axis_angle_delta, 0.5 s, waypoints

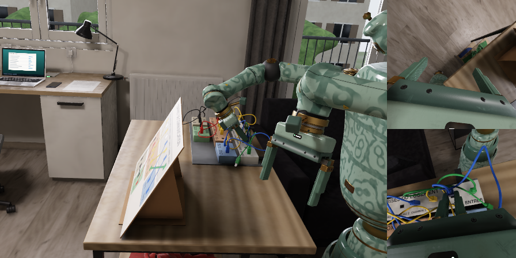R 453 -293 82, -65 2 -76, 2 100 1, 14. L 503 344 237, 20 15 -97, 57 -82 -1, 110. Base. Camera 747 932 582, -7 -93 -36, -100 5 6

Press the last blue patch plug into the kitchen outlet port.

right position: 0.1 0.0 -1.0; rotation: -0.32 -0.95 0.03 1.9; gripper: 0.0
left position: 0.0 0.0 0.0
base: 0.0 0.0 0.0
